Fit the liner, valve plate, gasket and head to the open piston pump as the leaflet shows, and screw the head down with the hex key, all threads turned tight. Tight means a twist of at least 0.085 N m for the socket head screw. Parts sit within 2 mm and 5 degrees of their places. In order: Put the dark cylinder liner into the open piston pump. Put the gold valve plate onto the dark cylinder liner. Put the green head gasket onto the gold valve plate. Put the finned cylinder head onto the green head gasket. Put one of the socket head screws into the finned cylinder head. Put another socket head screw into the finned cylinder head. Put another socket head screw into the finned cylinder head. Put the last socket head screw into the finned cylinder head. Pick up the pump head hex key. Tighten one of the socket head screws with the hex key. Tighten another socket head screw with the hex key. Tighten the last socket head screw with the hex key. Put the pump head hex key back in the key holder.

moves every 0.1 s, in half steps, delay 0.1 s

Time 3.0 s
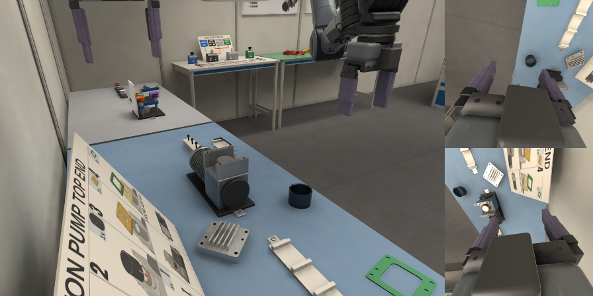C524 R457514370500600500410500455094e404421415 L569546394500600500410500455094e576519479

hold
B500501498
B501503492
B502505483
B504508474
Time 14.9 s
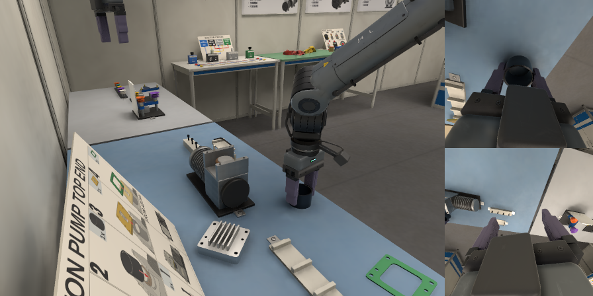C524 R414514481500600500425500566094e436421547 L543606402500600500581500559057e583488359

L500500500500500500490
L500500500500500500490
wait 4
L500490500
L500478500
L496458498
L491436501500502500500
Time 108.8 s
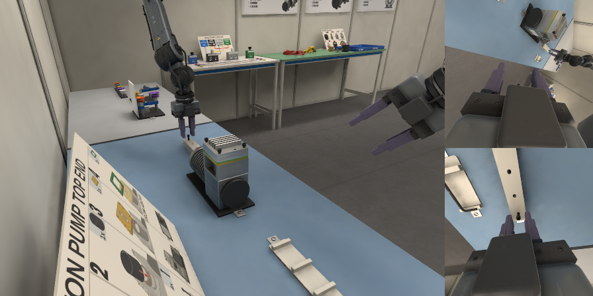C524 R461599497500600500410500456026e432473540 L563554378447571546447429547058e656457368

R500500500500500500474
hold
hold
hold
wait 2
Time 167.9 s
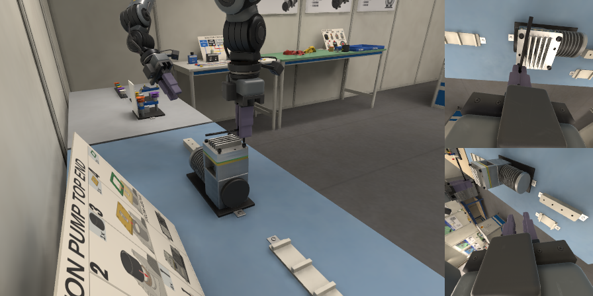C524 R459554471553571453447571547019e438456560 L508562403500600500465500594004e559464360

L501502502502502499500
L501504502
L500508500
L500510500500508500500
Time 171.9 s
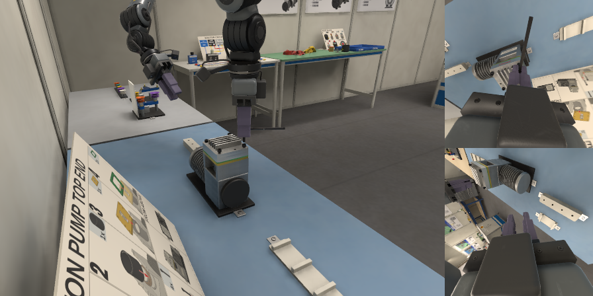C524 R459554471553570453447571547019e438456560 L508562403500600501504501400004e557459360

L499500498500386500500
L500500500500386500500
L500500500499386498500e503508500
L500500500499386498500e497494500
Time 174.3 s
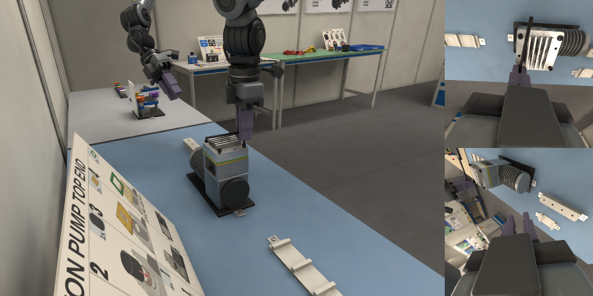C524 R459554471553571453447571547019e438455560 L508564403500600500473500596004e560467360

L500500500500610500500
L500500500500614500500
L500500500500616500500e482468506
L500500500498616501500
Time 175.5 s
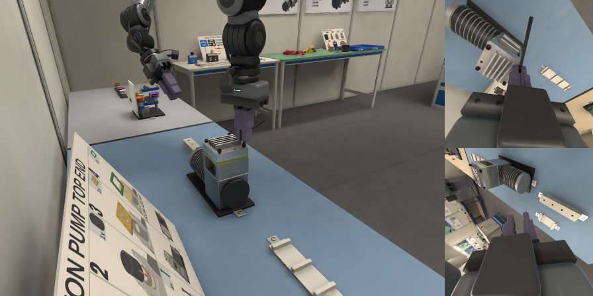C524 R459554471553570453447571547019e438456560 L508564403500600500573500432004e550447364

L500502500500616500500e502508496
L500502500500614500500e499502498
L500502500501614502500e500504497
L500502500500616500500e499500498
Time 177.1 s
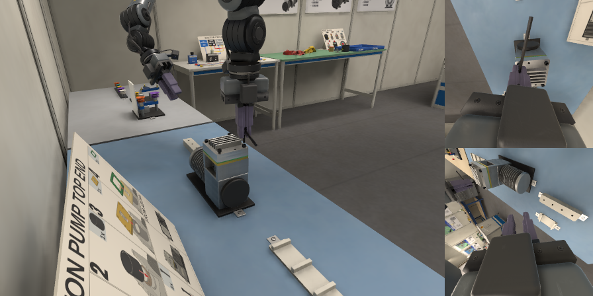C524 R459554471553571453447571547019e438456560 L507562403500600500404500471004e551447363

L500500500500386500500
L500500500500386500500
L500502500500386500500
L500502500500386500500e510526497
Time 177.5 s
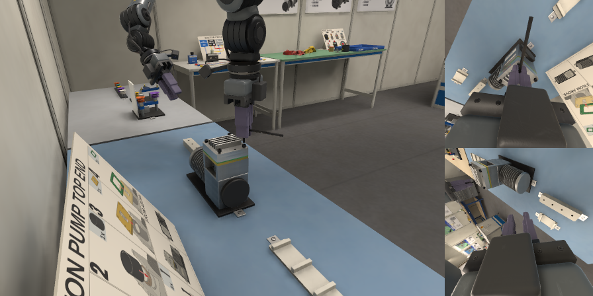C524 R459554471553571453447571547019e438456560 L507562403500600500461500408004e555455361

L500500500500386500500e507518500
L499500498500386500500e506512498
L502502499502386499500
L500500500500386500500
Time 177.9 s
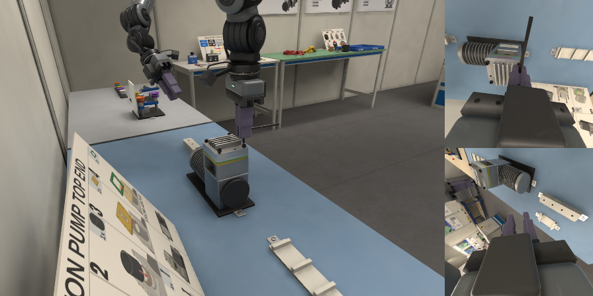C524 R459555471553571453447571547019e438456560 L507562403499600500545501411004e557459360

L500498500499386498500
L500500500500386497500e501508502
L500500500500386500500e500498500
L500500500500386500500e500498500
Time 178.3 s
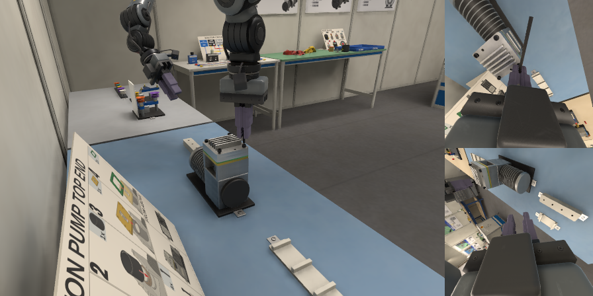C524 R459554471553571453447571547019e438456560 L507562403500600500597500477004e559464360

L501500502500386500500e500502500
L500500500500386500500e497494500
L500500500500386500500e498500501
L500500500502386499500e503506500
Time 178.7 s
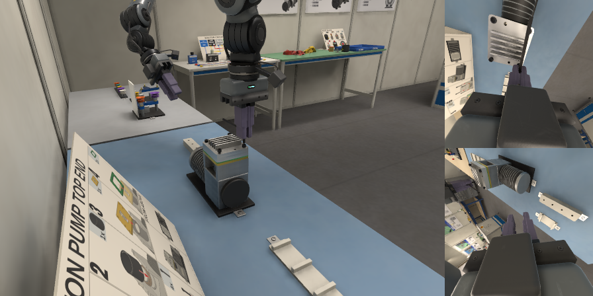C524 R459554471553571453447571547019e438456560 L508562403500600500580500560004e559464360

L500500500502384499500e500498500
L500500500500384500500
L500500500500386500500e500500500
L503502500500394500500e499494498
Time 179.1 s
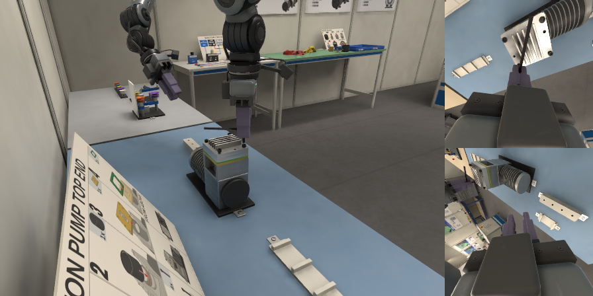C524 R459554471553571453447571547019e438456560 L508562403500600500505500600004e560465360

L500500500500434500500
hold
hold
L500500500500500500500
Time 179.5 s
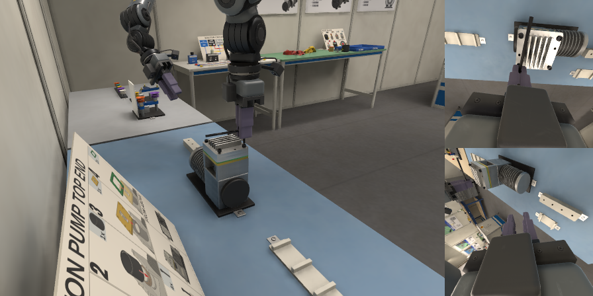C524 R459554471553571453447571547019e438456560 L508562403500600500466500594004e559465360

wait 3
L500504500
L500508500
L500510500500506500500
L500506500500548500500
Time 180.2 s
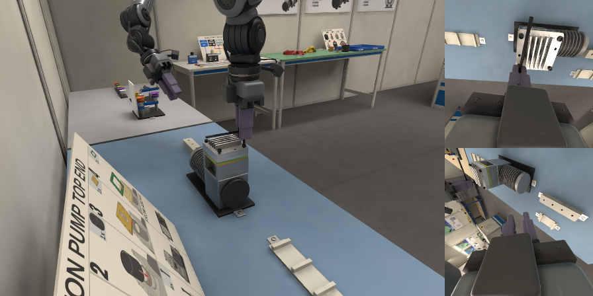C524 R459554471553571453447571547019e438456560 L508563403500600500466500594004e559465360

L500502500500592500500
L500500500500612500500e485470503
L500500500500616500500
L500500500500616500500e482466506
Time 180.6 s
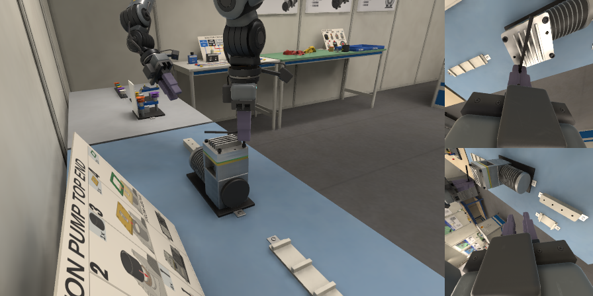C524 R459554471553570453447571547019e438456560 L508564403500600500523500597004e558462360

L500500500500614500500
L500500500498614501500
L500500500498616501500e480464510
Re500498500 L500500500500616500500
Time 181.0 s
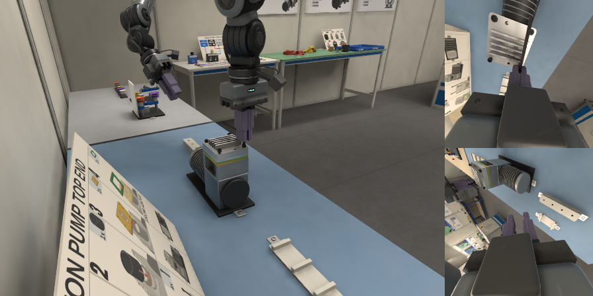C524 R459554471553571453447571547019e438456560 L508564403500600500584500554004e554455361

L500500500500616500500
L499500498500616500500e486478508
L500500500500614500500e492490506
Re500500500 L500500500498614501500e500502500
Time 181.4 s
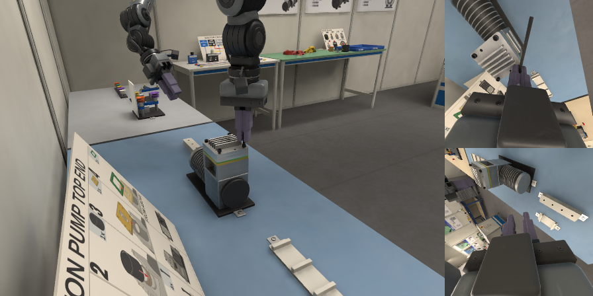C524 R459554471553570453447571547019e438456560 L508564403500600500591500459004e550448364

L500500500500616500500e499502498
L499500498500616500500e500502497
L500500500501614502500e503504498
Re499500498 L500500500500614500500e500500500
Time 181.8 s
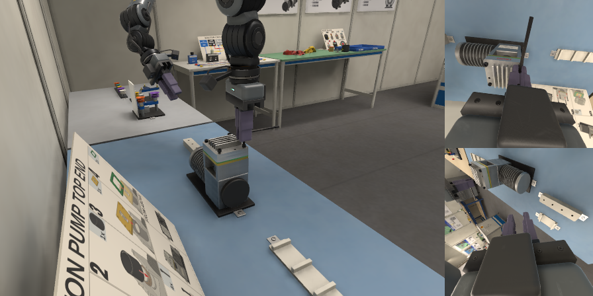C524 R459554471553571453447571547019e438456560 L508564403500600500526500404004e550448364

L500500500500616500500e498502501
L500500500500616500500e497498502
Re500498500 L500500500500616500500e502502499
L500502500500616500500e499500498
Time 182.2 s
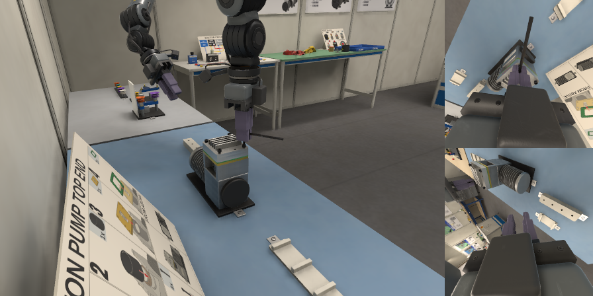C524 R459554471553571453447571547019e438456560 L508564403500600500452500412004e550447364

L500502500500616500500e497498502
L500502500500614500500
L500500500500606500500
L500494500500562500500
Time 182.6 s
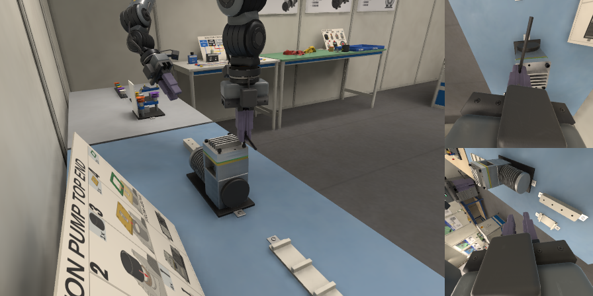C524 R459554471553571453447571547019e438456560 L508564403500600500400500492004e549446365

L500486500500506500500
L500486500500448500500
L499494498500404500500
L498500501500388500500
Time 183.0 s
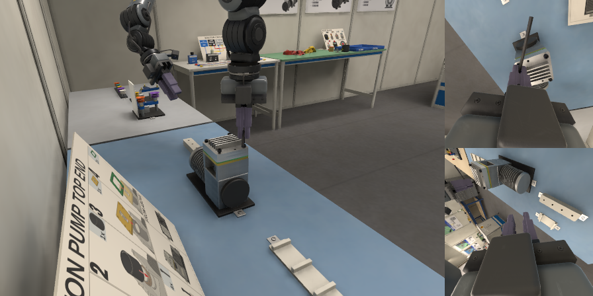C524 R459554471553571453447571547019e438456560 L508562403500600500400500502004e549444365

L500500500500386500500
L500500500500386500500
L500502500500386500500
L498502501500386500500
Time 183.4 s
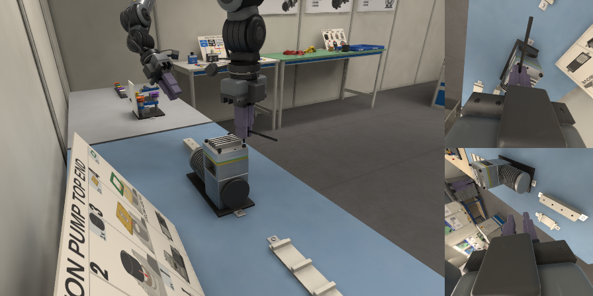C524 R459554471553571453447571547019e438456560 L508562403500600500426500433004e553452362

L500500500500386500500e512528496
L500500500500386500500
L499500498500386500500e506514498
L500502500500386500500
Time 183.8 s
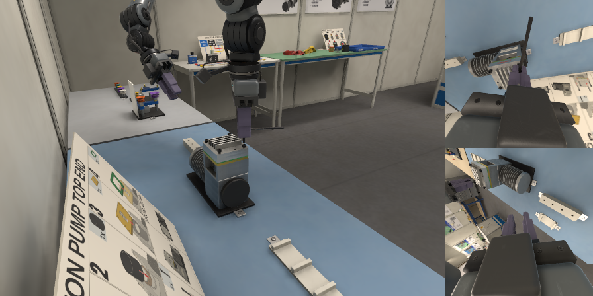C524 R459554471553570453447571547019e438456560 L507562403500600500515500401004e557459360

L500498500500386500500
L500500500500386500500
L500500500499386498500e506518501
L500502500502386499500e498498501
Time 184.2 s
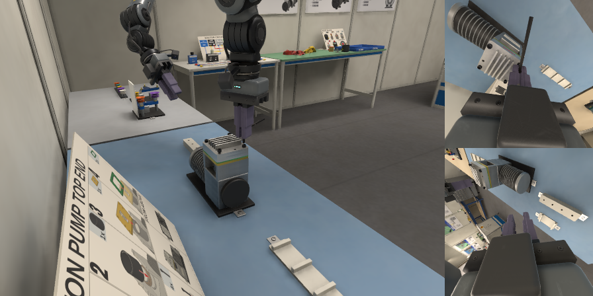C524 R459554471553571453447571547019e438456560 L507562403499600500585501448004e559464360

L500500500500386500500e498498501
L502500499500386500500e498498501
L501500502500386500500
L500500500500386500500e498500501
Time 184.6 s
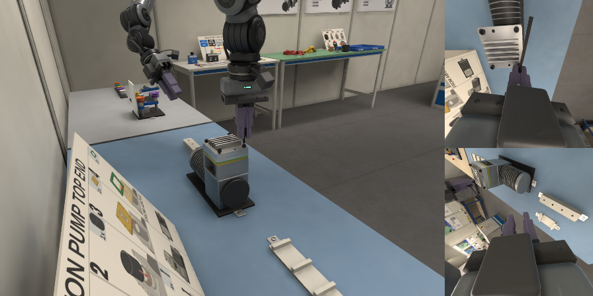C524 R459554471553570453447571547019e438456560 L508562403500600500595500532004e559464360

L500500500502386499500e498500501
L500500500502386499500e497494500
L501500502500386500500e498502501
L500500500500386500500e500500500
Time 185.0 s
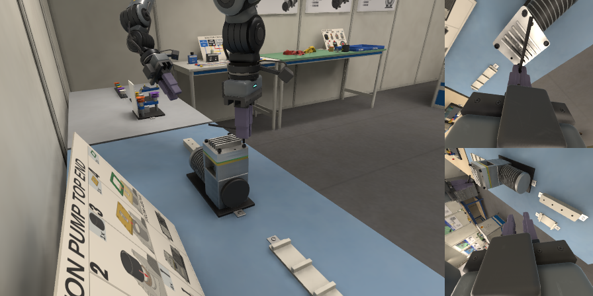C524 R459554471553571453447571547019e438456560 L508563403500600500537500593004e559464360

L500500500500394500500e500498500
L500500500500434500500
L500500500500476500500
hold
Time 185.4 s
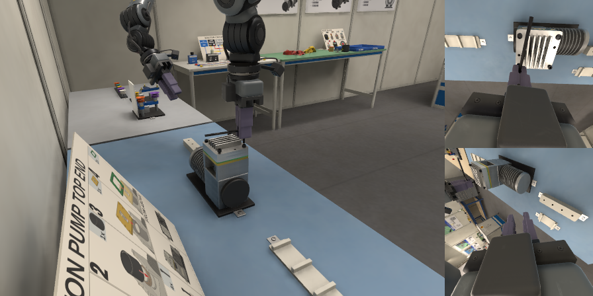C524 R459554471553570453447571547019e438456560 L507562403500600500467500594004e559464360

hold
L500502500
L500504500
L500508500
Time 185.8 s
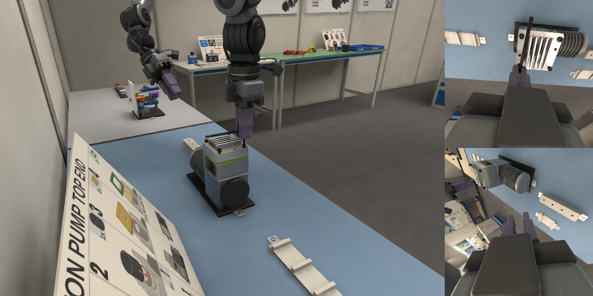C524 R459554471553571453447571547019e438456560 L508563403500600500465500594004e559465360

L500512500
hold
hold
L500502500500548500500e493484500
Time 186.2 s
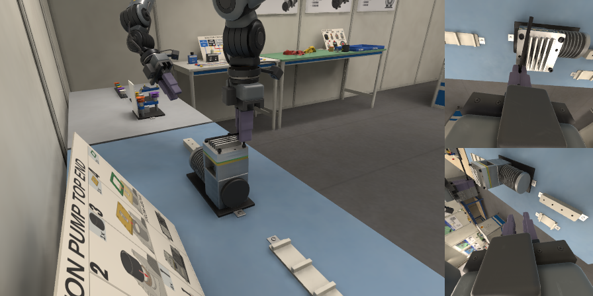C524 R459554471553571453447571547019e438456560 L508564403500600500465500594004e559466360

L500500500500596500500
L500500500500612500500e484466502
L500500500500612500500
L500500500500612500500
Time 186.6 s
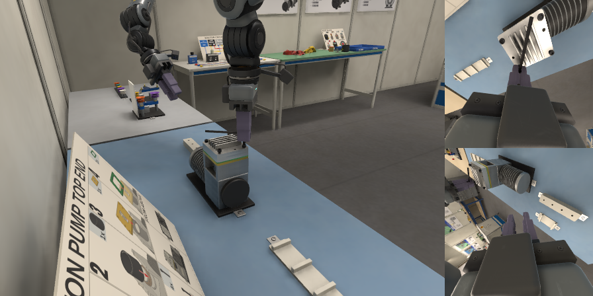C524 R459555471553571453447571547019e438456560 L508564403500600500532500595004e557461360

L500500500498614501500e483468507
L500500500498614501500
L500500500500612500500e481468511
L500500500500612500500
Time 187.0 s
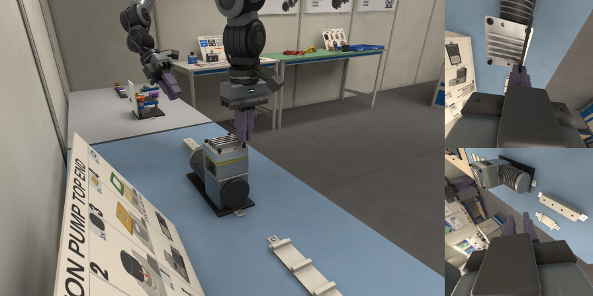C524 R459554471553570453447571547019e438456560 L508564403500600500593500537004e553454362

L500500500500612500500
L500500500500612500500e490484507
L500500500500612500500
Re504504502 L500500500500614500500e498496501
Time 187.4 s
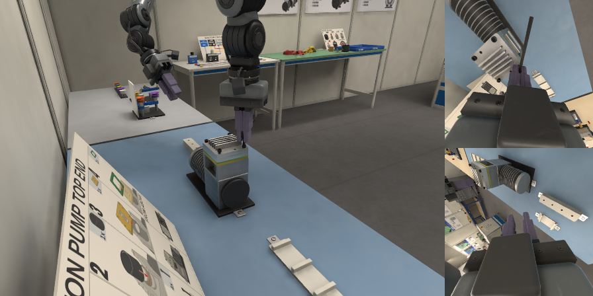C524 R459555471553571453447571547019e438456560 L508564403500600500593500464004e550448364

L500500500500614500500e499500498
L500500500501612502500e500498497
L500500500501612502500e502502499
L500500500500612500500e498500501
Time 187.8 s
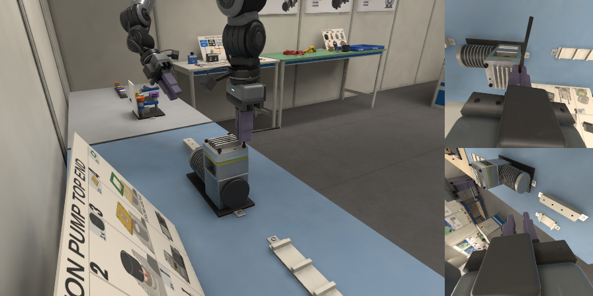C524 R459554471553571453447571547019e438456560 L508564403500600500523500403004e550447364

L500500500500612500500e498502501
L500500500500612500500e498500501
L500500500500614500500e498502501
L500500500500614500500e499500498
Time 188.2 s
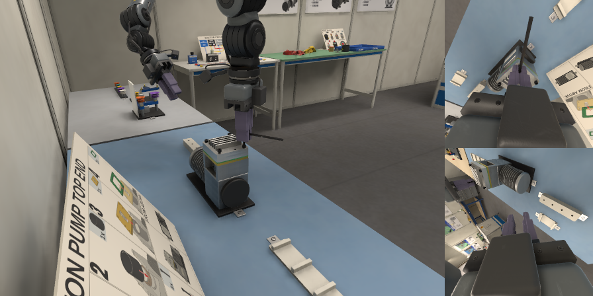C524 R459554471553571453447571547019e438456560 L508564403500600500442500419004e550447364

L500500500501606502500e502500496
L500500500500566500500
L500500500500524500500
hold
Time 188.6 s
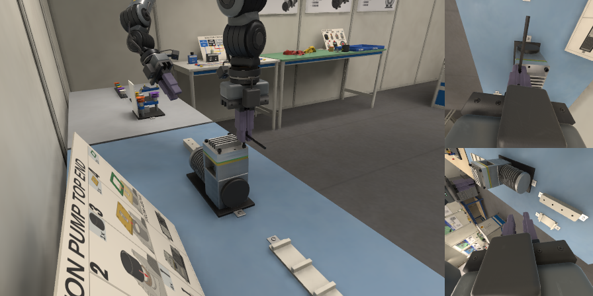C524 R459554471553570453447571547019e438456560 L508564403500600500406500466004e550447364

hold
L500500500502478499500
L500500500502460499500
L500496500500468500500
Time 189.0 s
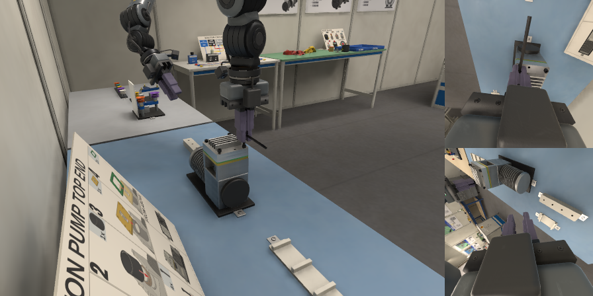C524 R459554471553571453447571547019e438456560 L508564403500600500410500457004e550448364

L500490500500484500500
L500476500500492500500
L500466500500484500500
L497476500500448500500
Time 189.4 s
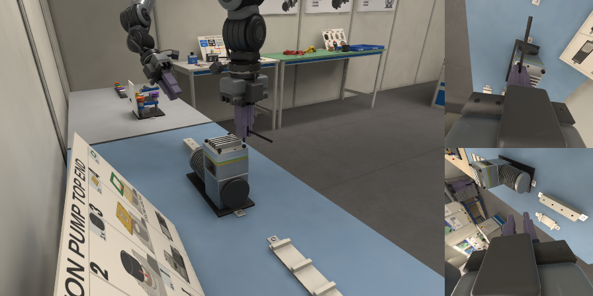C524 R459554471553571453447571547019e438456560 L508561403500600500417500445004e551447363

L496492498500412500500
L493500497499396498500
L491500494500392500500
L487500492500390500500
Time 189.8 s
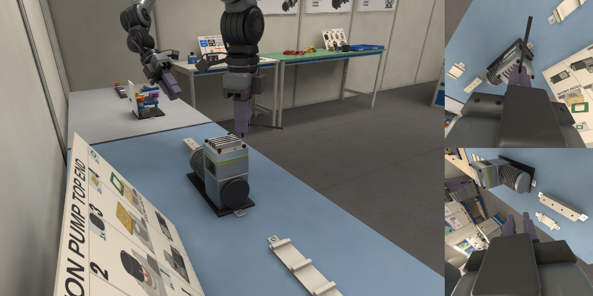C524 R459554471553571453447571547019e438456560 L506558402500600500468500405004e554450361

L484500492500390500500
L481500491500392500500e501522502
L481500491500392500500
L481500491500392500500
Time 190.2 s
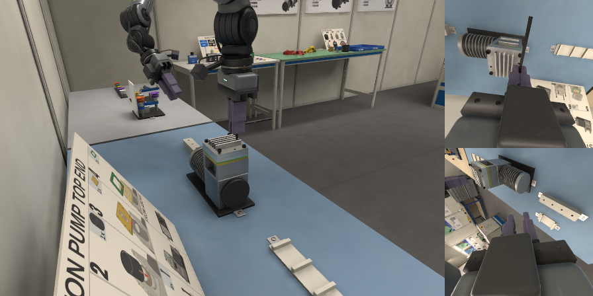C524 R459554471553571453447571547019e438456560 L503559401500600500540500408004e556457361

L481500491500392500500
L480500490500392500500e495512506
L480500490499390498500e490500507
L480500490500390500500e490502507
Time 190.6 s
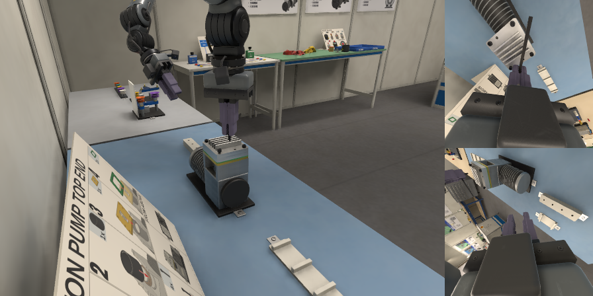C524 R459554471553571453447571547019e438456560 L499558398500600500597500477004e556461361

L483500493500392500500e487496507
L485500493500392500500e492502506
L485500493500392500500e494500505
L488500494500392500500e494500505
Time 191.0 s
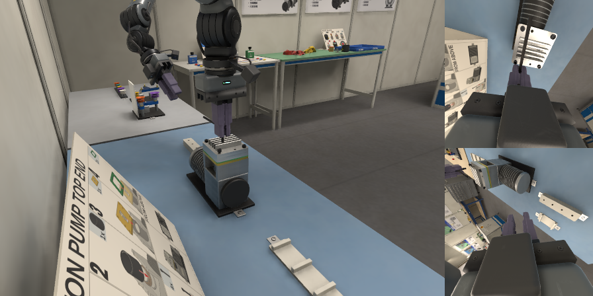C524 R459554471553571453447571547019e438456560 L495558396500600500582500557004e554462363

L492500496500390500500e497500502
L494500499500390500500e498500501
L497500500500392500500e500496500
L500500500500392500500e500502500
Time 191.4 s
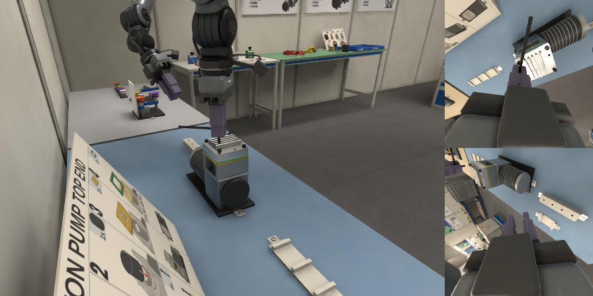C524 R459554471553571453447571547019e438456560 L493559396500600500513500599004e552462364

L500500500500398500500
L500500500500436500500
hold
hold
